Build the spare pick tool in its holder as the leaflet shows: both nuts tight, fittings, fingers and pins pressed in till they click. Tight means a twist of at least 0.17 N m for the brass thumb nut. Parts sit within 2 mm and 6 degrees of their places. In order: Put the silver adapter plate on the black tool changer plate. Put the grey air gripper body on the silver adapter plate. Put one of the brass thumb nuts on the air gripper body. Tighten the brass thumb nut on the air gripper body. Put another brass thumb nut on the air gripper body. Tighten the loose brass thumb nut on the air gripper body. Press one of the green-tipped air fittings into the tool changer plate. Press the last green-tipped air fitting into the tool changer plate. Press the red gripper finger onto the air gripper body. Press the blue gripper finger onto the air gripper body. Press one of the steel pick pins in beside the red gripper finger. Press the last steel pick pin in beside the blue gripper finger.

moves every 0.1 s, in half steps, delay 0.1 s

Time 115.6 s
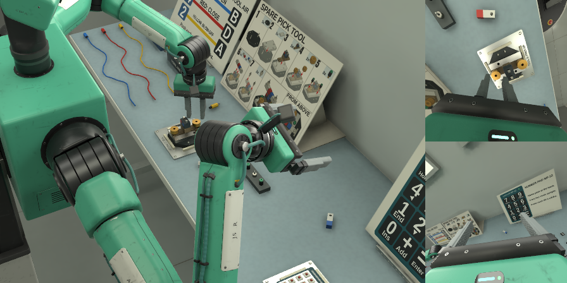C540 R541693485571540557547533418110e490748403 L484795630500600500400500495028e411722687

L497500499502384499500
L498498501502384499500
L497500499500384500500e500508500
L498498501500384500500
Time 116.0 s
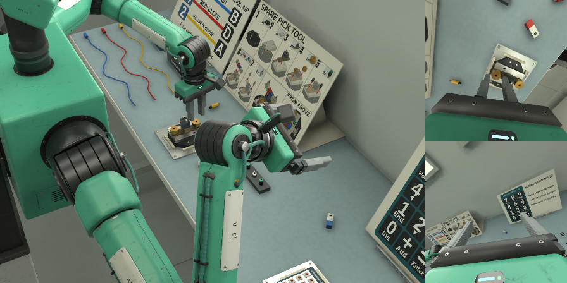C540 R541693485571540557547533418110e490748403 L484795630500600500439500421028e410724687

L497498499500384500500
L497504499502384499500
L496512500502384499500
L498516501500386500500
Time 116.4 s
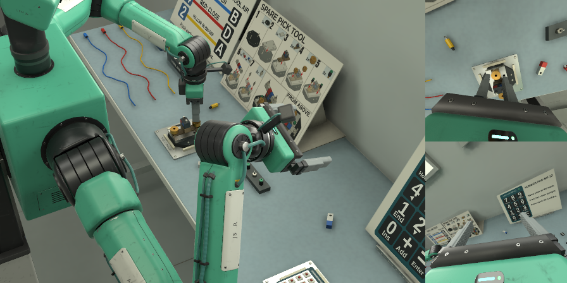C540 R541693485571540557547533418110e490748403 L484796630500600500520500402028e409728686

L498520501500386500500e500520496
L498522501500384500500e500520496
L498524501502392499500e500522496
L497516499500432500500e501514497
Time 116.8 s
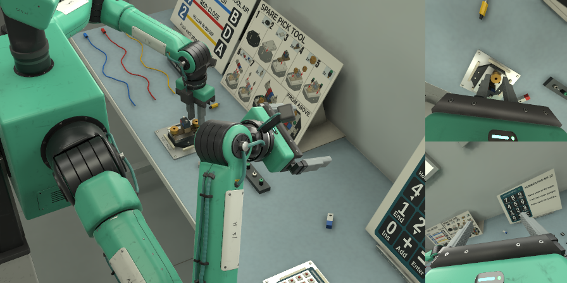C540 R541693485571540557547533418110e490748403 L484801631500600500586500450028e409733685

L497504499500474500500e502504499
hold
hold
L498498501500500500472
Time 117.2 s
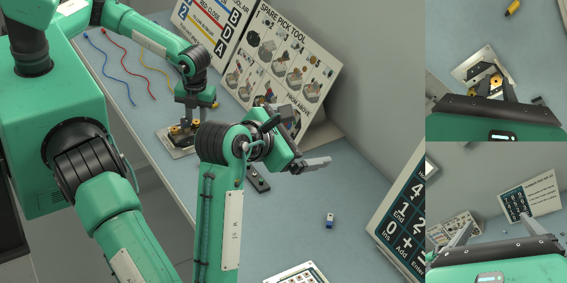C540 R541693485571540557547533418110e490748403 L484802630500600500595500469028e409733685

hold
hold
hold
hold
hold
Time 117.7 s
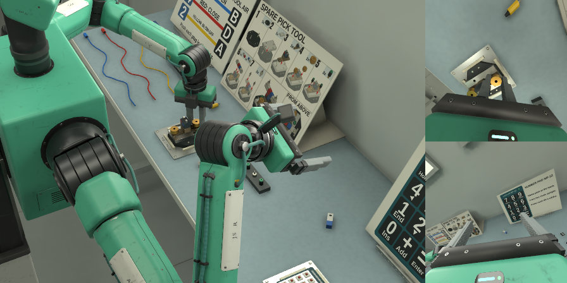C540 R541693485571540557547533418110e490748403 L484802631500600500595500469023e409733685

L497500499500508500500
L497500499500548500500
L497500499499592498500
L497500499499612498500
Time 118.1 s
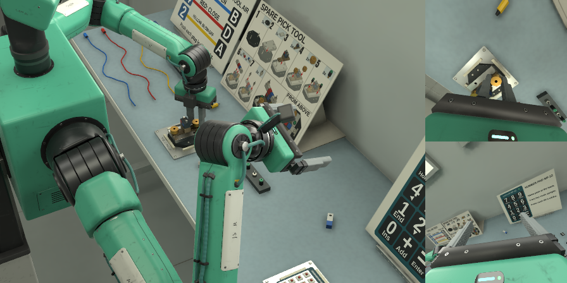C540 R541693485571540557547533418110e490748403 L484802631500600500579500438023e409732686

L497500499500614500500e507480503
L497500499500614500500
L497500499500614500500
L497500499498616501500
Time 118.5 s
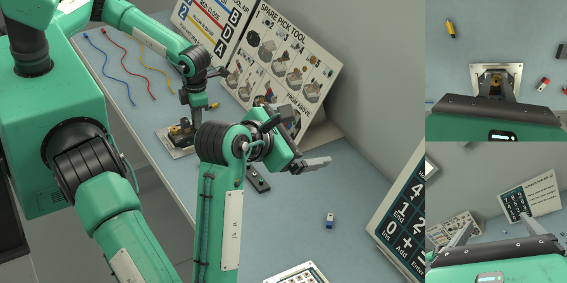C540 R541693485571540557547533418110e490748403 L484802630500600501505501400023e410729686

L497500499498616501500
L497500499498614501500e505484501
L497500499498616501500
L497500499498616501500
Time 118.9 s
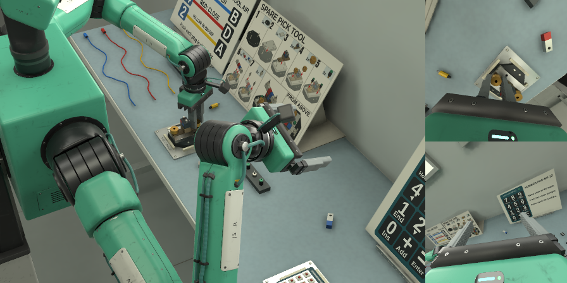C540 R541693485571540557547533418110e490748403 L484802630500600501436501423023e411727686

L497500499498614501500e507486500
L497500499498616501500
L498500501498616501500
L498500501498616501500
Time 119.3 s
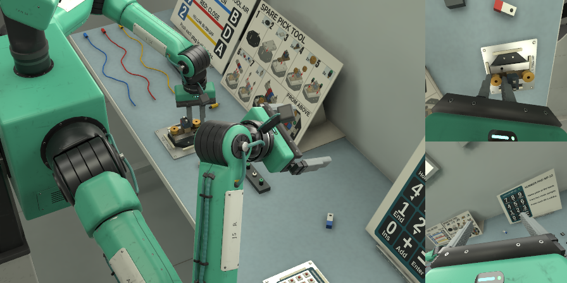C540 R541693485571540557547533418110e490748403 L484802630500600500400500509023e412723686

L498500501498614501500e509482499
L498500501500616500500
L500500500500616500500
L500500500500614500500
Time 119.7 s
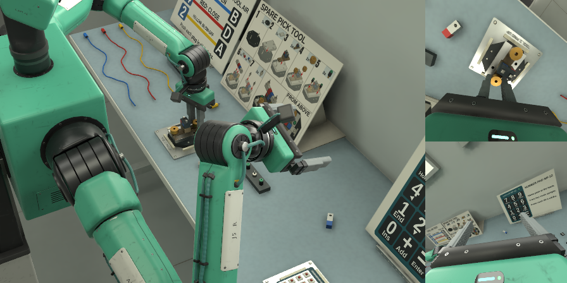C540 R541693485571540557547533418110e490748403 L483802630500600500433500574023e413720686

L499500498500616500500
L499500498500616500500e507482500
L499500498500608500500
L499500498500570500500
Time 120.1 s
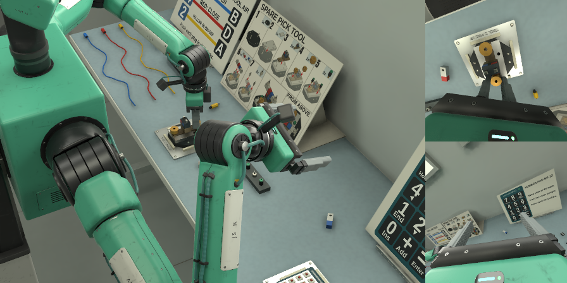C540 R541693485571540557547533418110e490748403 L483802631500600500521500598023e414717686

L499500498500526500500
hold
hold
L499500498500500500510
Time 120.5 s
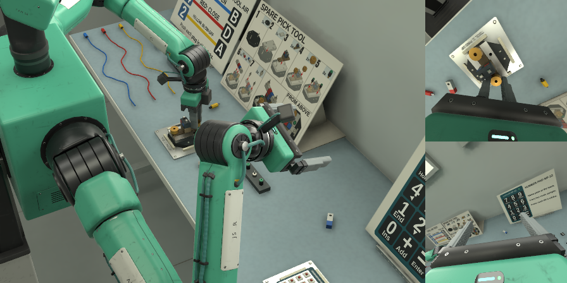C540 R541693485571540557547533418110e490748403 L483802631500600500532500595023e414717686

L499500498500500500505
L499496498500492500500
L497486499500454500500
L497474499500412500500
